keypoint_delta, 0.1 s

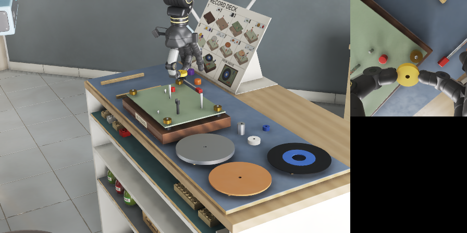R -5 679 1795, 0 100 0, 47 0 88, 32, tips 0 -30 158, 30 95 176, 0 25 159, -30 95 176. Base. Camera 795, -2 42 91, 100 4 0

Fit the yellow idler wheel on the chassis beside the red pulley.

R482500484521500509479500491t500506498i500500500m500492497r500500500 B500500500
